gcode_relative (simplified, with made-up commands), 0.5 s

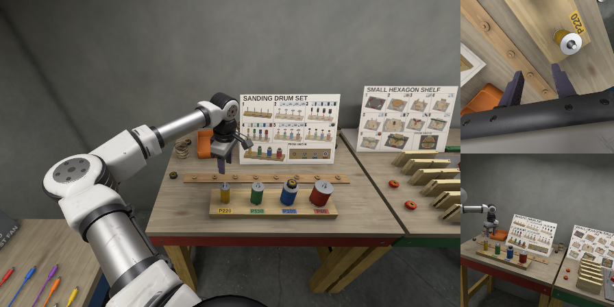R 753 16 142, -1 0 -100, -91 41 1, 47. Base. Head 0 41. Camera 254 0 633, 75 0 -66, 0 -100 0

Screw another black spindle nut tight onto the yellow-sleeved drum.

G91 G1 X27.5 Y87.5 Z-11.5 A0.4 B0.1 C36.6 S46.8
